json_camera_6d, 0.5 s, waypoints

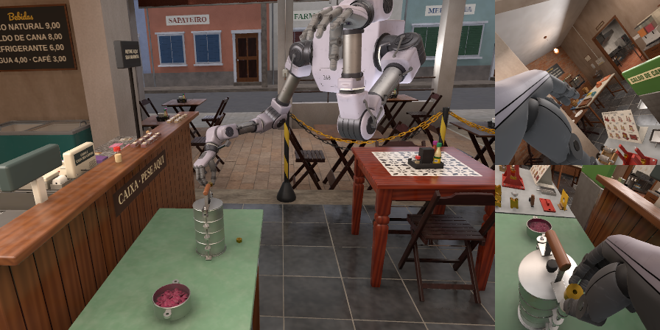R -163 76 1526, 21 97 11, -71 23 -66, 18, tips 15 29 124, 22 62 125, 5 62 125, -12 43 56, -28 40 51. L 165 -255 797, -38 92 -12, 64 35 69, 96, tips 15 12 123, 26 -105 124, 5 -106 125, -16 -106 122, -40 -102 103. Base. Camera 1601, -3 -95 -31
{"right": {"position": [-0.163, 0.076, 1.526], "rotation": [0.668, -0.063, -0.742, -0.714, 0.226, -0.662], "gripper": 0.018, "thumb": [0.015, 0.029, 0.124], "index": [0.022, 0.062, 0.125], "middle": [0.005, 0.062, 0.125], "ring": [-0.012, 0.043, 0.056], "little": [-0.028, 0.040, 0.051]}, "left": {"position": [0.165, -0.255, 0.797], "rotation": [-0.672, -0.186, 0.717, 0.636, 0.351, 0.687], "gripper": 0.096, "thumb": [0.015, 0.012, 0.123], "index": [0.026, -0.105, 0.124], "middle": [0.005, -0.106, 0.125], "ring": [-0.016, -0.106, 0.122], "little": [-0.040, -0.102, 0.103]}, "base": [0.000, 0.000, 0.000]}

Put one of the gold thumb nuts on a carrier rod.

{"right": {"position": [-0.163, 0.087, 1.530], "rotation": [0.668, -0.060, -0.742, -0.715, 0.225, -0.662], "gripper": 0.003, "thumb": [0.016, 0.045, 0.120], "index": [0.021, 0.054, 0.122], "middle": [0.005, 0.053, 0.121], "ring": [-0.012, 0.043, 0.056], "little": [-0.028, 0.041, 0.051]}, "left": {"position": [0.165, -0.255, 0.797], "rotation": [-0.672, -0.186, 0.717, 0.637, 0.350, 0.687], "gripper": 0.096, "thumb": [0.015, 0.012, 0.123], "index": [0.026, -0.105, 0.124], "middle": [0.005, -0.106, 0.125], "ring": [-0.016, -0.106, 0.122], "little": [-0.040, -0.102, 0.103]}, "base": [0.000, 0.000, 0.000]}
